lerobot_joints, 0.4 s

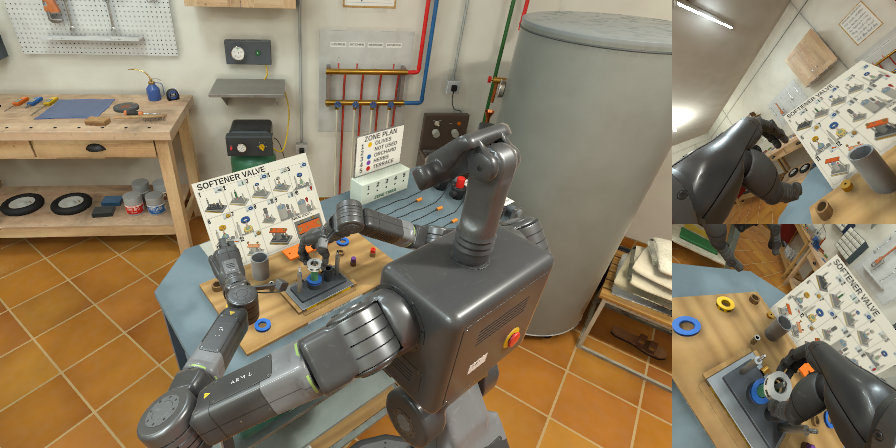R joints 52 15 -56 108 27 -95 41, 461 10 126, 2 -5 -100, 93 38 0, 37, tips 16 18 125, 24 70 126, 7 70 125, -10 43 56, -22 42 51. L joints 37 62 -56 118 -27 -38 92, 542 232 178, 75 -16 -64, -63 13 -77, 61, tips 15 -8 124, 24 -85 125, 6 -84 125, -10 -40 66, -21 -39 59. Torso joints 346. Base. Camera -308 538 908, 65 -51 -57, -60 -80 3
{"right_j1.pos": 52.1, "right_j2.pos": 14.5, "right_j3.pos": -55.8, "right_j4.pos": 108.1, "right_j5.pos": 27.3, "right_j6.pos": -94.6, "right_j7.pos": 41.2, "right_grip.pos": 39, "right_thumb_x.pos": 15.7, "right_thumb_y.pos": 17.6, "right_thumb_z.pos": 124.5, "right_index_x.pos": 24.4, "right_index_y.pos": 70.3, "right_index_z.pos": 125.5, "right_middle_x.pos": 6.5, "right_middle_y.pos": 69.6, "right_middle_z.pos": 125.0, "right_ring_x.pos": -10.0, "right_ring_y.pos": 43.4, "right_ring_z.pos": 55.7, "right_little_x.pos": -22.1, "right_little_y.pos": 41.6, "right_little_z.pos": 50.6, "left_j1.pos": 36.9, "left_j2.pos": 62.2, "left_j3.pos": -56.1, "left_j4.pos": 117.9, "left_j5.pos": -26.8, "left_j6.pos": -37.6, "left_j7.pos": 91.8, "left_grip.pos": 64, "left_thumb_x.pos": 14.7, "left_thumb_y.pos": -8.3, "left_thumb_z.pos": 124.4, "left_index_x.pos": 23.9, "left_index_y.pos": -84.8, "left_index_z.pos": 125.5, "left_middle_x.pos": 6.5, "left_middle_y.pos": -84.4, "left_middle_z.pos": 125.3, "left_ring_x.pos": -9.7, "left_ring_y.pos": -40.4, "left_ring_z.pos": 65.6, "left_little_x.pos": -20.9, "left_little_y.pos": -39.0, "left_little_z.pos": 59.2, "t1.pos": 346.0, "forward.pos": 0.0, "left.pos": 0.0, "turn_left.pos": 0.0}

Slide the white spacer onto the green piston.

{"right_j1.pos": 48.3, "right_j2.pos": 16.0, "right_j3.pos": -59.0, "right_j4.pos": 106.1, "right_j5.pos": 23.9, "right_j6.pos": -88.5, "right_j7.pos": 41.9, "right_grip.pos": 23, "right_thumb_x.pos": 16.7, "right_thumb_y.pos": 30.7, "right_thumb_z.pos": 122.5, "right_index_x.pos": 23.3, "right_index_y.pos": 62.3, "right_index_z.pos": 123.7, "right_middle_x.pos": 6.4, "right_middle_y.pos": 64.6, "right_middle_z.pos": 123.6, "right_ring_x.pos": -10.1, "right_ring_y.pos": 43.6, "right_ring_z.pos": 55.6, "right_little_x.pos": -21.8, "right_little_y.pos": 41.6, "right_little_z.pos": 50.5, "left_j1.pos": 36.7, "left_j2.pos": 62.2, "left_j3.pos": -56.0, "left_j4.pos": 117.8, "left_j5.pos": -27.0, "left_j6.pos": -37.5, "left_j7.pos": 92.0, "left_grip.pos": 64, "left_thumb_x.pos": 14.8, "left_thumb_y.pos": -8.1, "left_thumb_z.pos": 124.4, "left_index_x.pos": 23.8, "left_index_y.pos": -85.1, "left_index_z.pos": 125.4, "left_middle_x.pos": 6.5, "left_middle_y.pos": -84.6, "left_middle_z.pos": 125.4, "left_ring_x.pos": -9.8, "left_ring_y.pos": -40.2, "left_ring_z.pos": 65.2, "left_little_x.pos": -21.4, "left_little_y.pos": -38.9, "left_little_z.pos": 58.7, "t1.pos": 347.0, "forward.pos": 0.1, "left.pos": 0.1, "turn_left.pos": 0.0}
